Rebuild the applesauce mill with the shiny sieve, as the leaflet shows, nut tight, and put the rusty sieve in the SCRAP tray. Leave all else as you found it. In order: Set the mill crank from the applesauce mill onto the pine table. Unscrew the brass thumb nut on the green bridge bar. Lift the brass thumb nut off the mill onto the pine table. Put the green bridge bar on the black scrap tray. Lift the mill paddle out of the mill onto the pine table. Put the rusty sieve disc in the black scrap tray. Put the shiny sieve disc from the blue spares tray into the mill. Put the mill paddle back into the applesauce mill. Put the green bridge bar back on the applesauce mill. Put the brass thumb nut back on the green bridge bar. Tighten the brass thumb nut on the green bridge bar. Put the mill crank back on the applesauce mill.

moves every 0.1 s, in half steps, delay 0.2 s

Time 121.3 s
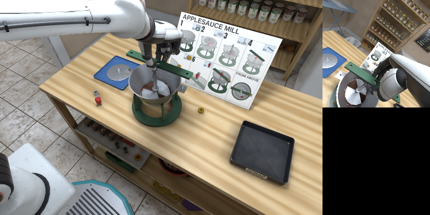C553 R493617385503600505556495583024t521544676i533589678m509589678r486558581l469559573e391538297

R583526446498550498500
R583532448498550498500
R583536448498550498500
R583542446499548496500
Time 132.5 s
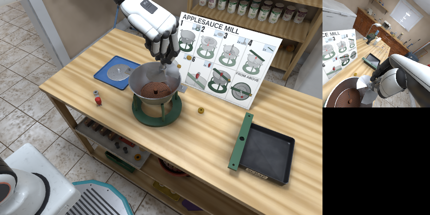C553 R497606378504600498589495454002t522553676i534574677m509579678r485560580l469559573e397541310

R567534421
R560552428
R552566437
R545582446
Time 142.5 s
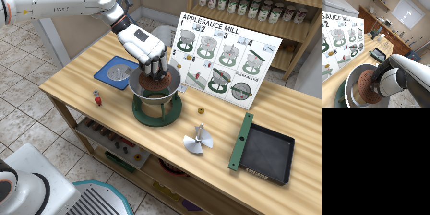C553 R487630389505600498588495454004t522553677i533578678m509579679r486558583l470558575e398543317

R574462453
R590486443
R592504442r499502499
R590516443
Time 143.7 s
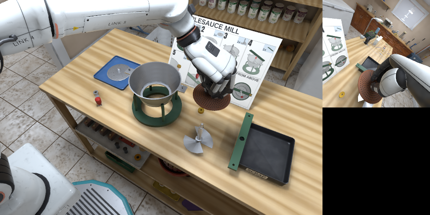C553 R537627358503600497589496454003t522553677i534578678m508579679r485561580l469559572e418548315

R583544448
R581548450
R581548450
R581550450
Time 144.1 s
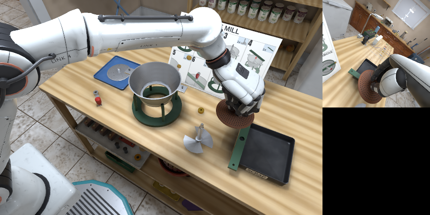C553 R556637347503600497589496454003t522553677i534578678m508579679r485561580l469559572e430556315

R580552452
R574554455
R567552458
R552546468
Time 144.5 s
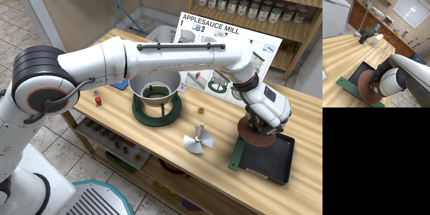C553 R574648336503600497589496454003t522554677i534578678m508579679r485561580l469559572e444568314

R533536481
R513518492501500496500
hold
hold
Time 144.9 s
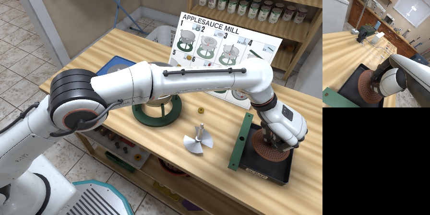C553 R586658329504600498589496454003t522554677i534578678m508579679r485561580l469559572e454579313

hold
hold
hold
Rt500518494i498491496
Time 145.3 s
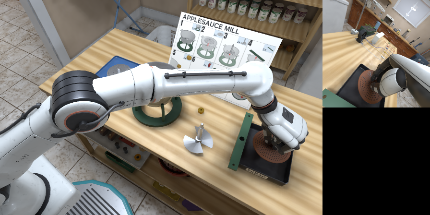C553 R587659329505600498589495454003t522554677i534578678m508579679r485561580l469559572e454579313

R496496501
hold
R496496501
hold
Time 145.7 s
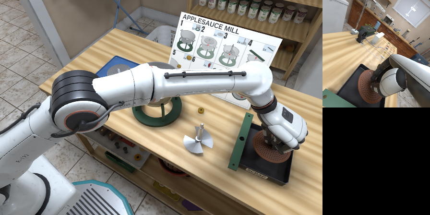C553 R587659329505600498588495454003t522554677i534577677m508579679r485561580l469559572e454579313

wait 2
R496520499
R496544497
R496558497
R498554500
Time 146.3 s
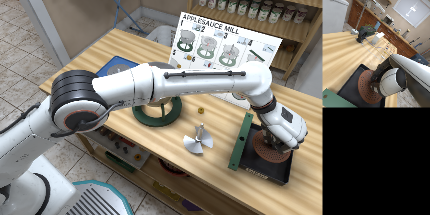C553 R586659329505600498589495454003t522554677i534577677m508579679r485561580l469559572e454579313

R496544499
R496530499
R498510500
hold
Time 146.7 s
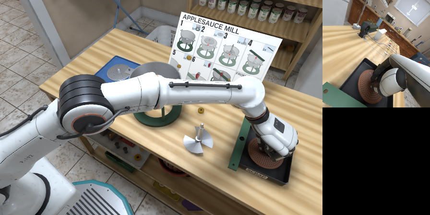C553 R586673329504600498589495454003t522554677i534577677m508579679r485561580l469559572e456583313

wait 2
R496500499
R498502500
R498496500
hold
Rt499518494i498493497
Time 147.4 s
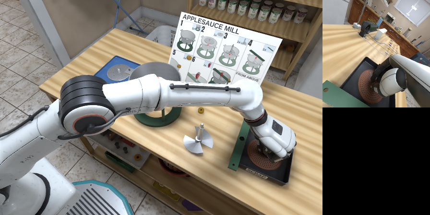C553 R586675329505600498589495454003t522553677i534577677m508578678r485561580l469559572e456583313

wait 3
Rt499517494m500490495
Rt499508498i499497499m500495498
R496494499t500499500i500501500m499500500
R496492499m500501500
R498486500t500499500i500501500m500502500
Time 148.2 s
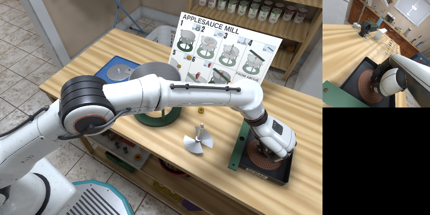C553 R586675329505600498588495454004t522553677i534578677m508579679r485561580l469559572e456583313

R498468500t500498500i500502500m500502500
R496444501t500497500i500503500m500503500
R491420505t500492499i500510500m501509499r500500504l500500503
R482408513t500491499i500511500m501511499r500499506l501497507
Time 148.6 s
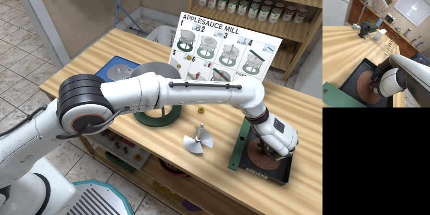C553 R586671329505600498588495454009t522550677i534580678m508581679r485561580l469559572e455582313

R463410527r500497510l500498504
R443418542m500503500l501498506
R429430552r500500503l501499506
R424440557r500500503l501499505
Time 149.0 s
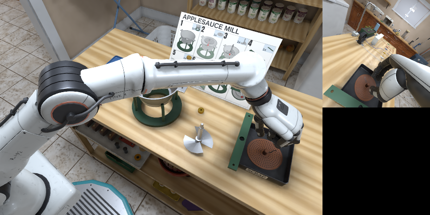C553 R581652333505600498588494454029t522542676i534591678m509592678r486558588l469557578e450574313

R417448562
R415454562l501499501
R415458562r500499502
R415462566
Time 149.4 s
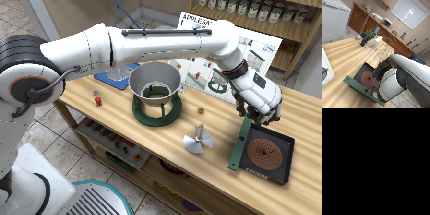C553 R564639346506600498588494454030t522541676i534592678m508592678r486558592l469556584e437561316

R413468565
R411470565
R411472565
R413476565
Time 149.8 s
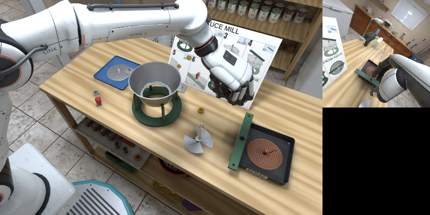C553 R546631360506600498588494454030t522541676i534592678m508592678r486557594l470555584e425553318

R415480568
R413482567
R411484567
R411486567
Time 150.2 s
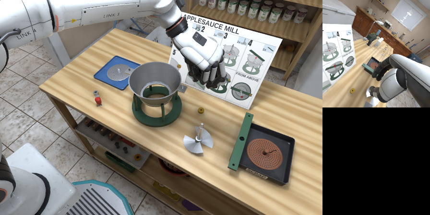C553 R527626375506600498588494454030t522541676i534592678m508592678r486557594l470555584e415549320

R411490567
R411492567
R411494567
R410498569
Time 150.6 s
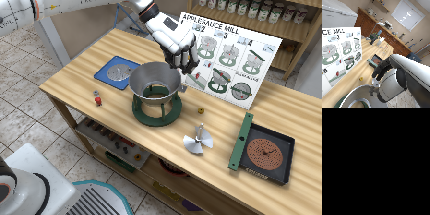C553 R510624388506600498588494454030t522541676i534592678m508592678r486557594l470555584e408547322

R411502567
R410504569
R413506567
R411512567
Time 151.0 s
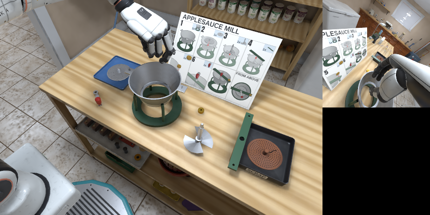C553 R491623403506600498588494454030t522541676i534592678m508592678r486557594l470555584e402547327

R411518567
R415522566
R417530564
R417536562
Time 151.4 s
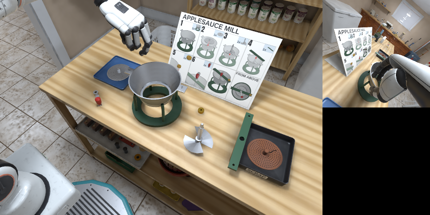C553 R469626419506600497588494454030t522541676i534592678m508592678r486557594l470555584e398550335

R417544562
R424552557
R431568552
R441578543
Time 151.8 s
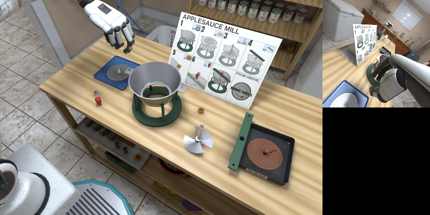C553 R451634433505600497588494454030t522541676i534592678m508592678r486557594l470555584e394556345

R452588535
R468588523
R484576512
R496552501
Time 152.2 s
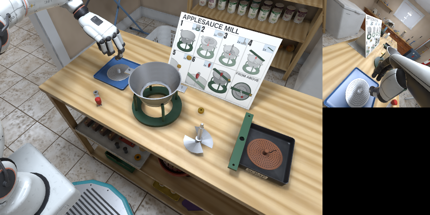C553 R439652443505600497588494454030t522541676i534592678m508592678r486557594l470555584e390565355

R498526498
hold
hold
hold
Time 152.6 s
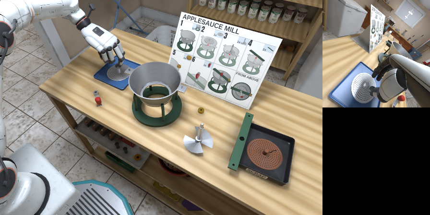C553 R437662444505600497588495454030t522541676i534592678m508592678r486557594l470555584e389569359

R503498496
hold
hold
hold
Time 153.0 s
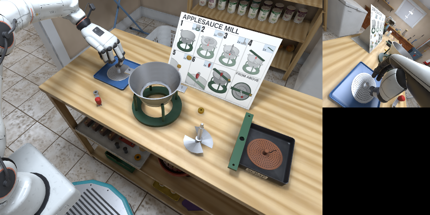C553 R437662444505600498588495454030t522541676i534592678m508592678r486557594l470555584e390568358

R501498496
R503498494
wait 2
R500498498
hold
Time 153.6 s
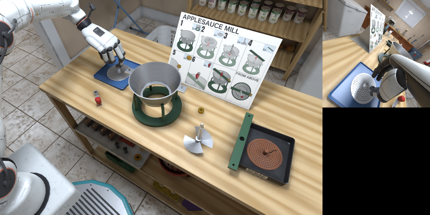C553 R438662444504600498588495454030t522541676i534592678m508592678r486557594l470555584e390568358

R502504500
R503518505
R505532507
R507546509
R505546507
R504538503
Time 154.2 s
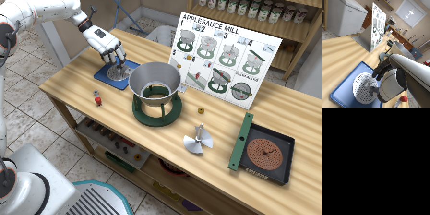C553 R438666445504600497589495454030t522541676i534592678m508592678r486557594l470555584e390571360

R502522498
R501508496
hold
hold
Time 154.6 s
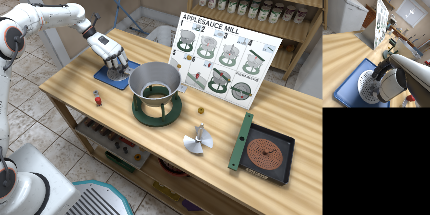C553 R439675446504600497588495454030t522541676i534592678m508592678r486557594l470555584e391575363

hold
Rt500503501i500497501m500495500
hold
Rt499504500i500495500m500495500
Rt499505500i500493500m500495500
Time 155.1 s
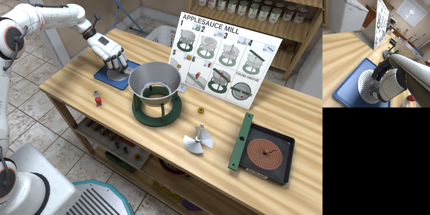C553 R439675446504600498588495454028t522541676i534591678m508591678r486557594l470555584e391575363

Rt500505500i500494500m500495500
Rt500505500i500494500m500495500
Rt500505500i500493500m500495500
Rt500505500i500494500m500495500
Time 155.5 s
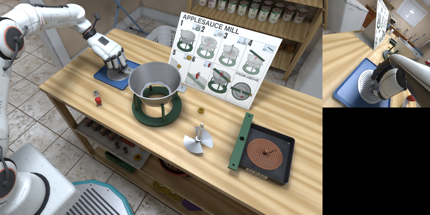C553 R439675446504600498588495454017t521546677i534585678m508585678r486557594l470555584e391575363

Rt500505500i499493500m500495500
Rt500506498i499496498m500497498r500500499
Rt501513495i498494496m500495496r500500496l500501497
Rt502520493i498492496m500492495l501501496
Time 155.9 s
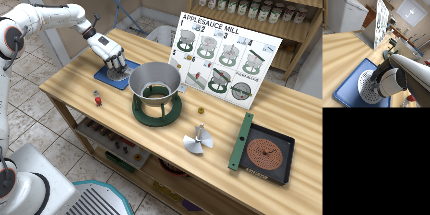C553 R439675446505600498588495454006t521551677i534578679m509579679r486557594l470555584e391575363

R500488498t502518494r500500496l501501496
R500466498i498491497r500500496l501501496
R501438496m499491496r500501496
R503414492r500501496l500501497
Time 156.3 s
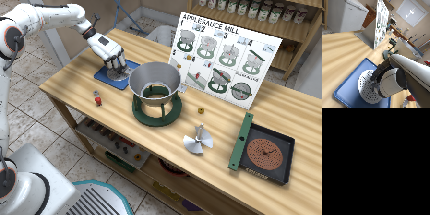C553 R439674446504600497588495454004t522553676i534577678m509579677r486557589l470556581e391574363

R508402489i497491497r500501496l500501497
R515398482
R522400475r500501496l500501497
R528406466
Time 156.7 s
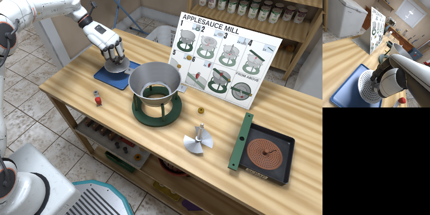C553 R440658445505600498589495454003t522554676i534577678m508579677r486558584l470557576e390568358

R533412457
R541418448r499502498l500501499
R548428441
R555438434
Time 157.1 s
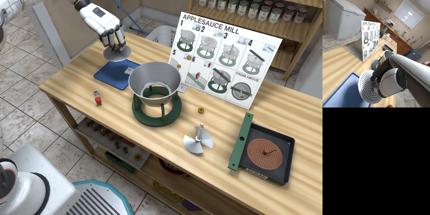C553 R446637438504600498589495454003t522553676i534577678m508579677r486559581l469558573e392560349

R558452428
R562462425
R565470421
R568480417
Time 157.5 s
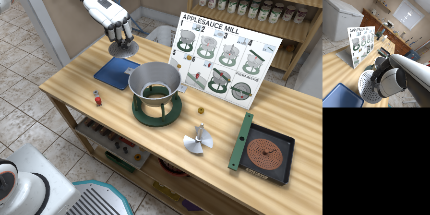C553 R457624425504600498589496454003t522553676i534577678m508579677r485560580l469560573e394551338

R568490415
R566498417
R563508423498500498500
R560518424
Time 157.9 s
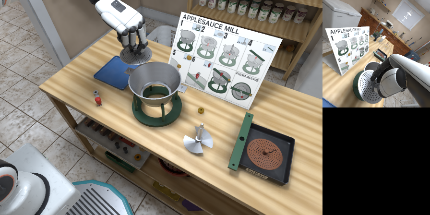C553 R472620407504600498589496454003t522553676i534577678m508579677r485560580l469560573e396545325

R551522435
R533524457
R520520475
R508510489
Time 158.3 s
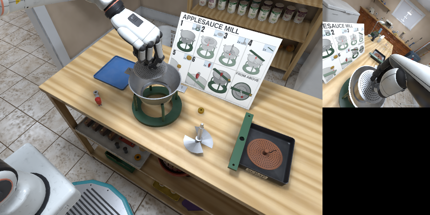C553 R485624392504600498589496454003t522553676i534577678m508579677r485560580l469560573e397542317

Rt500517494r500501499
hold
hold
R498518500
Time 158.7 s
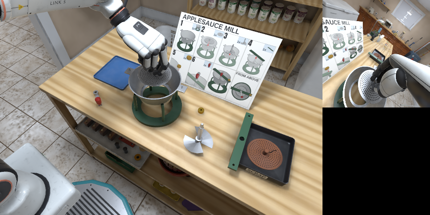C553 R487627389505600498589495454003t522554676i534577678m508579677r486560579l469560573e398542316

R496540501
R496562499
R498570500
R498572498
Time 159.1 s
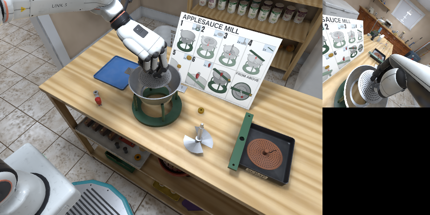C553 R487631389505600497589495454003t521554676i534577678m508579677r486561579l469560572e398543317

R498564498
R498552498
R498536498
R498524498
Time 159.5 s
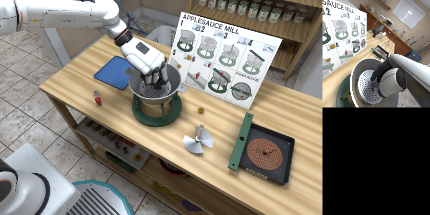C553 R487647389505600497589494454003t521554676i534577678m508579677r486561579l469560572e401545321

R498518498
R500510498
hold
hold
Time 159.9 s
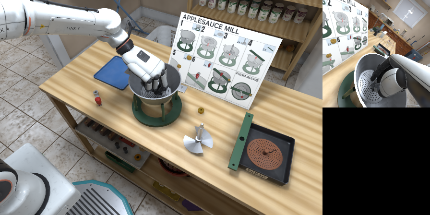C553 R487654389505600497589494454003t521554676i534577678m508579677r486561579l469560572e402546324

R498498498t500508497i499496498m500496498
R498496498t500501500i500500501m500499500
R500494498t500499500i500501500m500501500
R500488498t500499500i500501500m500502500
R500472498t500498499i500502499m500502499
R498452498t500497500i499503500m500503500
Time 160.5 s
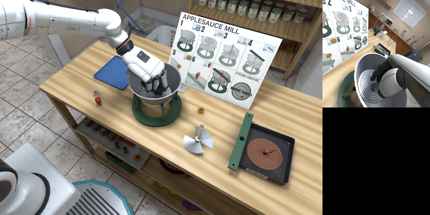C553 R487653389505600497589494454006t521552676i534578679m508580678r486561579l469560572e402546324

R498432498t500491500i499512499m500509500r500498505l501498503
R500422498t500489501i500514500m501511501l500498504
R501422496t500492500i500510500m501508500r500498510l501497508
R505428491r500499507l501499505
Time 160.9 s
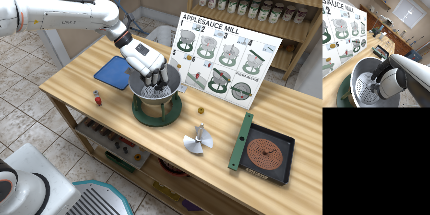C553 R487644389505600498589494454015t521548676i533583678m508585678r486560580l469559573e400544320

R520440475m500501500r500500505
R536456453500502502500r500500503l500500502
R553474433500504500500r500500503l500500502
R560488424500506500500l500500502
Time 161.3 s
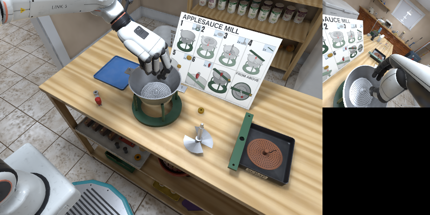C553 R489629387505600498589494454032t521540676i533593678m509593678r486558590l469556580e398542316

R561500422500506500500r500499502l501500502
R563506421500506498500
R563514419l501499501
R561520422498504498500l500499501
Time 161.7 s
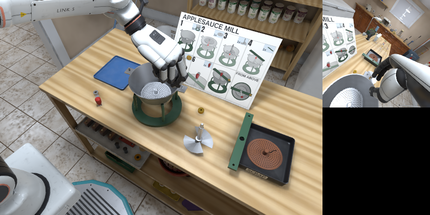C553 R501625372504600498587496451032t521540676i533593678m509593678r486558593l469556583e399541311

R561528422498506498500
R558534428498506498500
R553544433
R545550442500504498500
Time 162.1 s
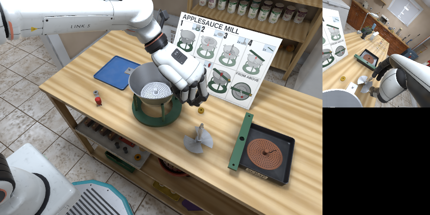C553 R515630355504600498585496448032t521540676i533593678m509593678r486557594l469555584e403541308

R528546462
R513540480
R503520494
R500508498
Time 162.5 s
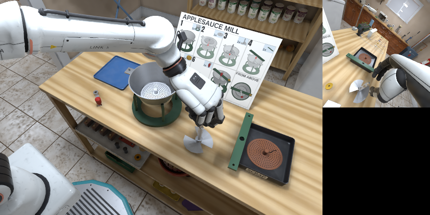C553 R525640343503600498584496446032t521540676i533593678m509593678r486557594l469555584e409543308

hold
hold
hold
hold
